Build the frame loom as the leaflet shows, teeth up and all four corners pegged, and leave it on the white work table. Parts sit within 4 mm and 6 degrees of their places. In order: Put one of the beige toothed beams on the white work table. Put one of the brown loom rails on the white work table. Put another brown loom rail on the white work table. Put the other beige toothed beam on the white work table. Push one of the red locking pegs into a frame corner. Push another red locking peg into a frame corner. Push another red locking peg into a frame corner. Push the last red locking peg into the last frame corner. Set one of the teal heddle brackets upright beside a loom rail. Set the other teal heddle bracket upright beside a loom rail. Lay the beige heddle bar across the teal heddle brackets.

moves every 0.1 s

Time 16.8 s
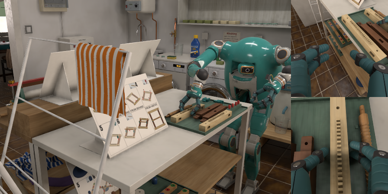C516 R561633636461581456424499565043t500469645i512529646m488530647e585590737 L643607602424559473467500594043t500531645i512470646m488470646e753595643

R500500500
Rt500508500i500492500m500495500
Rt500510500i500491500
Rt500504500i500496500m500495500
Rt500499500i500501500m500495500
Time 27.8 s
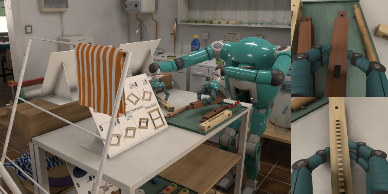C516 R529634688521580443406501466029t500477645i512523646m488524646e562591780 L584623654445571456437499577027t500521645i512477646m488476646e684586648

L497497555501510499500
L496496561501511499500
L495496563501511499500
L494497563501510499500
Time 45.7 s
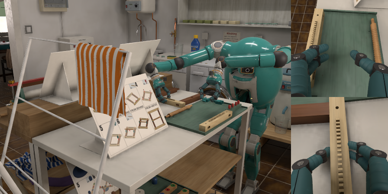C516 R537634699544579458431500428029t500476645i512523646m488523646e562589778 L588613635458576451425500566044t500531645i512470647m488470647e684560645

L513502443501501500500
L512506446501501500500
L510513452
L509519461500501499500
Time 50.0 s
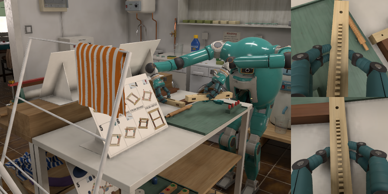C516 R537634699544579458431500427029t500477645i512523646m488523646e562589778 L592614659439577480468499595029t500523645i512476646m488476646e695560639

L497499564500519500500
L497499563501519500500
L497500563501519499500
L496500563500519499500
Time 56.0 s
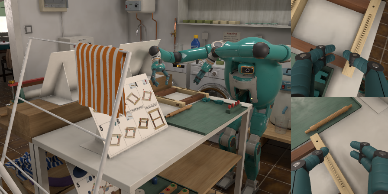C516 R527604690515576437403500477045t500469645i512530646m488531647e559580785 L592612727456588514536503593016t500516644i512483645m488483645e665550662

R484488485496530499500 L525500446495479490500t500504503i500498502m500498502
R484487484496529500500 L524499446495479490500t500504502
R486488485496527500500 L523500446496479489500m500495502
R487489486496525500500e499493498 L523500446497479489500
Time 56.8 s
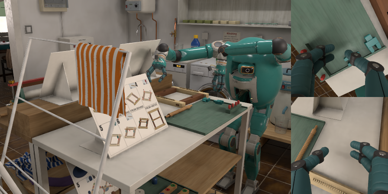C516 R517597681476572435406500535045t500469645i512530646m488531647e558577785 L613612679486598487476510596021t500520645i512482647m488481647e683543648

L523501446501479489500
R500500501 L522503447502480490500
L520510452502481491500
L517515460502484492500
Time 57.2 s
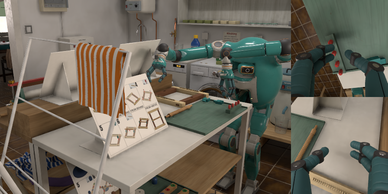C516 R517597681476572435406500535045t500469645i512530646m488531647e558577785 L622615657504599488450513586021t500520645i512482647m488481647e690543644

L511518475501490495500
L505518488500495497500
L501512496
hold
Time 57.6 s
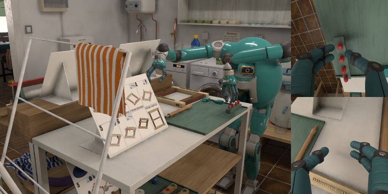C516 R516597681476572435406500535045t500469645i512530646m488531647e558577785 L624621652509599489445514582021t500520645i512482647m488481647e691547643

hold
hold
L499509501497500500500
L498517501495500499500
L499519501
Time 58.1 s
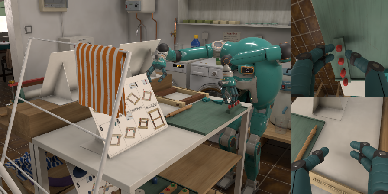C516 R517597681476572435406500535045t500469645i512530646m488531647e558577785 L624625653510598486445517582021t500520645i512482647m488481647e689549643

L500514499499500499500
L500508499
L500503500
hold
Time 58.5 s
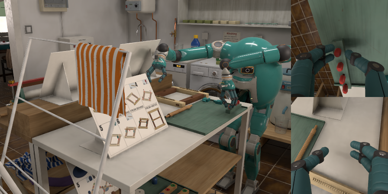C516 R516597681476572435406500535045t500469645i512530646m488531647e558577785 L624629653511598485445519582021t500520645i512482647m488481647e688551644

Lt500496500i500504500m500504500
Lt500495500i500505500m500505500
Li500505500m500505500
Lt500495500i500505500m500505500
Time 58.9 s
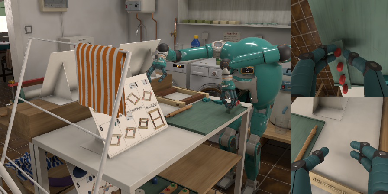C516 R516597681476572435406500535045t500469645i512530646m488531647e558577785 L624629653511598485445519582012t500515645i512486647m488486647e688551644

Lt500495500i500505500m500505500
Lt500498499i500502499m500502499
Lt500496498i500504498m500504498
Lt500494497i500506497m500505497
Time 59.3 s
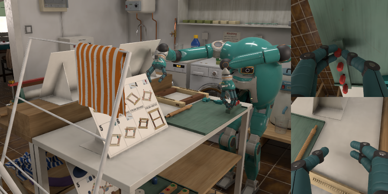C516 R517597681476572435406500535045t500469645i512530646m488531647e558577785 L624629653511598485445519582006t500512645i512489646m488488646e688551644

Li500505498
Lt500494497i500505498m500506498
Lt500494498
hold
hold
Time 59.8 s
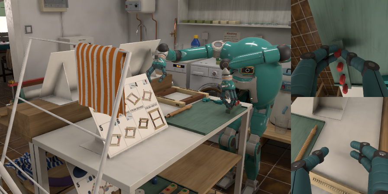C516 R516597681476572435406500535045t500469645i512530646m488531647e558577785 L624629653511598485445519582004t500511644i512490646m488489646e688551644

L500485500
L500470502
L497460510500503500500
L495460521500506500500e496476508
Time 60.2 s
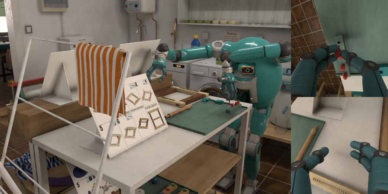C516 R517597681476572435406500535045t500469645i512530646m488531647e558577785 L623616655510598484448519583004t500511645i512490646m488489646e689546644

L490469538501510500500
L487482552501514500500
L485492560501516500500
L484496563501517500500
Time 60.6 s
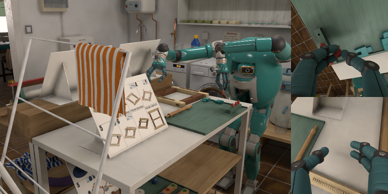C516 R516597681476572435406500535045t500469645i512530646m488531647e558577785 L618609678506598484466517592004t500511645i512490646m488489646e681540650

L485500564501518500500
L484500564501518500500
L484500563502517500500e468499532
L484501563502517500500e470497535
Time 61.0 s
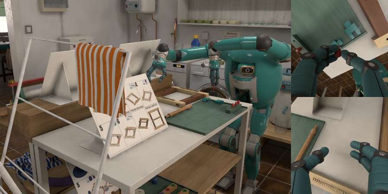C516 R516596681476572435406500535045t500469645i512530646m488531647e558577785 L611608705502599485491516598004t500511645i512490646m488489646e667539663

L484502562502517500500e470501538
L486506560501517500500
L487512553501515501500
L489522544501512500500
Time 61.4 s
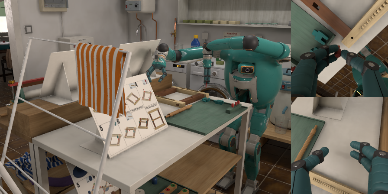C516 R516597681476572435406500535045t500469645i512530646m488531647e558577785 L606612730499599486515514598004t500511645i512490646m488489646e655541679

L493525527501507500500
L497523512501503500500
L499513502
L500505500
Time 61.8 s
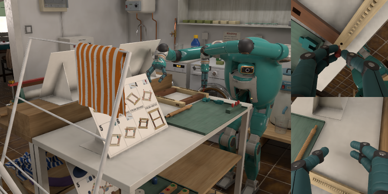C516 R517597681476572435406500535045t500469645i512530646m488531647e558577785 L605620735499599487519513597004t500511645i512490646m488489646e651547685

hold
hold
hold
L498501500502500498500
L497503501504500496500
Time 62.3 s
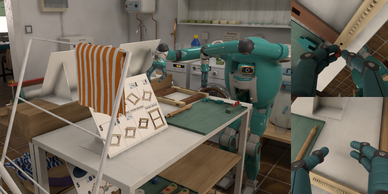C516 R517597681476572435406500535045t500469645i512530646m488531647e558577785 L604620735500599488519512597004t500511645i512490646m488489646e651547685

L496504502505500495500
L497504501503500496500
L500505501
L501505500
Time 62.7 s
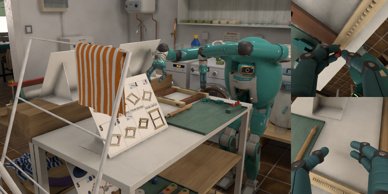C516 R516597681476572435406500535045t500469645i512530646m488531647e558577785 L604622736505600492520506598004t500511645i512490646m488489646e650551686

L501505500
L500506500
L500506500
L500506500
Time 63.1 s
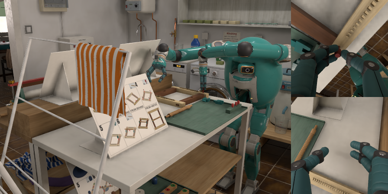C516 R516597681476572435406500535045t500469645i512530646m488531647e558577785 L604625736505600492520507598004t500511645i512490646m488489646e650552686

L500506500
L500506500
L500506500
L500506500
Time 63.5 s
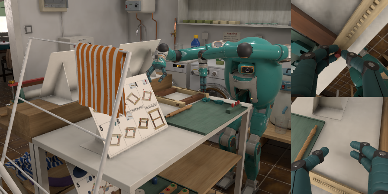C516 R516597681476572435406500535045t500469645i512530646m488531647e558577785 L604627736505600492520507598004t500511645i512490646m488489646e650553686

L500505500
L500503500
hold
hold
hold
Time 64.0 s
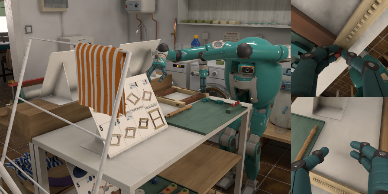C516 R516597681476572435406500535045t500469645i512530646m488531647e558577785 L604629736505600492520507598004t500511645i512490646m488489646e650554686

Lt500497499i500502500m500503499
Lt500499500i500501500m500501500
Lt500502500i500498500m500498500
Lt500503500i500497500m500497500
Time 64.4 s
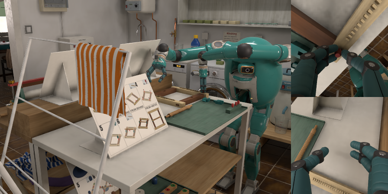C516 R516597681476572435406500535045t500469645i512530646m488531647e558577785 L604629736505600492520507598007t500512645i512489646m488488646e650554686

Lt500504500i500496500m500496500
Lt500505500i500494500m500495500
Lt500505500
hold
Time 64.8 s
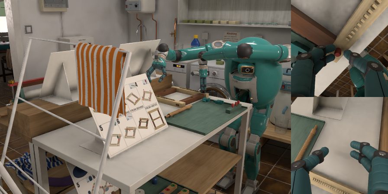C516 R516597681476572435406500535045t500469645i512530646m488531647e558577785 L604629736505600492520507598018t500518645i512483646m488483646e650554686

hold
Lm500499500
hold
Li500499500
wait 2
R514502499502500500500t500508500i500492500m500491500 L500486500
R530503498505499499500t500511500i500488500m500488500 L501472497
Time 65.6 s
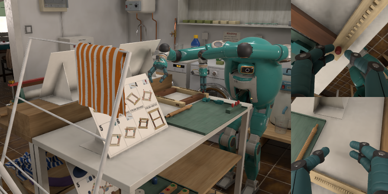C516 R520597681476573436406500535038t500472645i512527646m488527647e558577785 L604625735505600492520507598020t500519645i512482646m488482646e650553686

R546504496508499499500t500503500i500499500m500499500 L506464485501499503500
R556505495510499498500t500508498i500493498m500493498 L513466472502498505500
R562507494511499498500t500503500i500497500m500496500 L518473458502496508500
R563506495512499498500t500508498i500494499m500493498 L522483449502495509500
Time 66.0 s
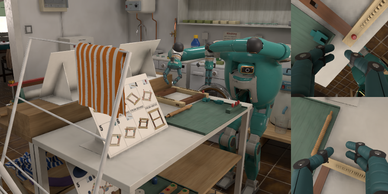C516 R544600679479582447406497533023t500480644i512520646m488520646e559576781 L609612722496600495515506599020t500519645i512482646m488482646e659544672

R565507495512499498500t500517494i500486496m500486496e504495473 L525491444502495510500e548491445
R565506495512499498500t500501500i500499500m500498500 L526495442502495511500e555494448
R564507495512499498500t500509497i500492498m500492498 L526497441502495511500
R564506495512499498500t500491504i500506503m500506503 L525496441501495511500
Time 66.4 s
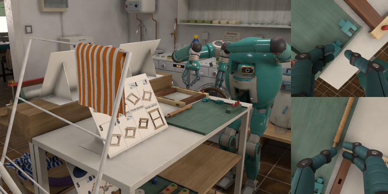C516 R572603677481591462405493531006t500489642i512513644m488512644e561575768 L619610697480598497506504600020t500519645i512482646m488482646e682542649

R564508495512499498500i500504502 L526497441501494510500
R564506495511500499500e521495456 L526497442501494510500
R564507495511500499500e522485457 L525497442500495511500
R564507495512499498500e524476459 L525496442500495511500
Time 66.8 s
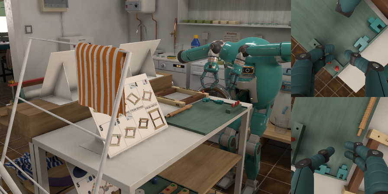C516 R600606675483596478405490529020t500481645i512518646m488518647e569572750 L629608672464593496498503600020t500519645i512482646m488482646e711544637

R564507495512500498500e529472459 L526497442500494511500
R564506495512500498500e535475459 L525496442500494512500
R563509495512500498500e539480461 L526497442500494511500
R561511495511500499500e542489463 L526497441499494511500
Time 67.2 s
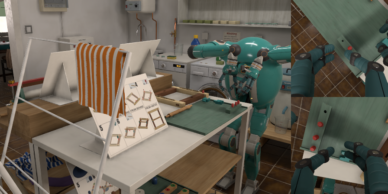C516 R627609673485599495405487527020t500481645i512518646m488518647e584562733 L639606647450586493488502599020t500519645i512482646m488482646e739546636

R555514496509500499500e541498469 L525497442499495511500
R547519497508500499500e537499476 L525497442498495511500
R530521498505500499500e525500485 L525496442498494512500
R514522499503500499500e512506493 L525498442498494512500
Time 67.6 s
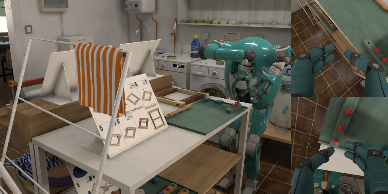C516 R644618672486599505405485526020t500481645i512518646m488518647e599561722 L649605621436576486480501598020t500519645i512482646m488482646e758547642

R504513499 L525498442498494511500
L525497443498494511500
L524497446498494510500
R500500500 L521497451497494509500
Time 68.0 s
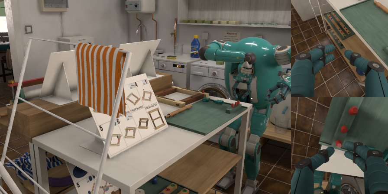C516 R645619671486599506404485526020t500481645i512518646m488518647e600562721 L659604597427565478471499596020t500519645i512482646m488482646e765547646

L516498461497496508500
L512499473498497505500
L506499487
L501500496499499501500
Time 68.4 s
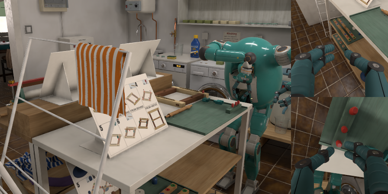C516 R645620671486599506404485526020t500481645i512518646m488518647e600562721 L663603587424560474467499595020t500519645i512482646m488482646e766549646

hold
L500501501500500500500
hold
hold
R500509499499500500500
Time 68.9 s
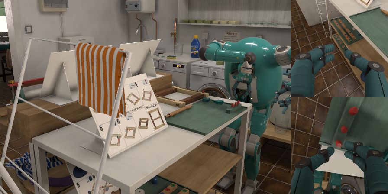C516 R645620671486599506404485526020t500481645i512518646m488518647e600562721 L663603587424559474467499594020t500519645i512482646m488482646e766549646

R500517498
R500518499499500500500
R501513500
R501508500
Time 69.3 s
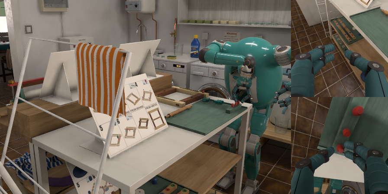C516 R645626671486599504405485526020t500481645i512518646m488518647e600566721 L663603587424559474467499594020t500519645i512482646m488482646e766549646

hold
hold
Rt500504500i500496500m500495500
Ri500495500
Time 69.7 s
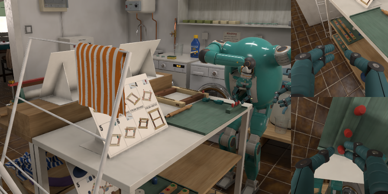C516 R645627671486599504405485526017t500482645i512516647m488516647e600567721 L663603587424559474467499594020t500519645i512482646m488482646e766549646

Rt500505500m500494500
Rt500505500i500495500m500495500
Rt500504500i500496500m500496500
Rt500502499i500498499m500498499
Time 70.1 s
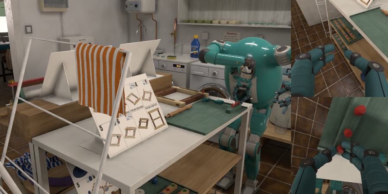C516 R645627671486599504405485526007t500487646i512512647m488511647e600567721 L663603587424559474467499594020t500519645i512482646m488482646e766549646

Rt500504498i500496498m500496498
Rt500507497i500494498m500493497
Rt500507497m500494498
Rt500507497i500495498
